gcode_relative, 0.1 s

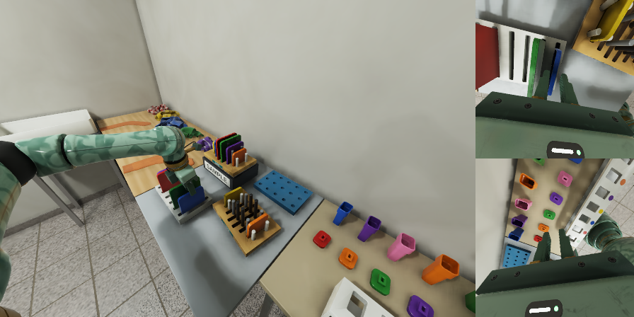R 450 -304 284, 0 -1 -100, -98 -21 0, 18. L 492 334 120, 13 -6 -99, -44 -90 0, 21. Base. Head 21 35. Camera 182 32 531, 76 30 -57, 36 -93 0

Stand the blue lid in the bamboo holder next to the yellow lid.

T2 G91 G1 X0.7 Y0.2 Z-5.9
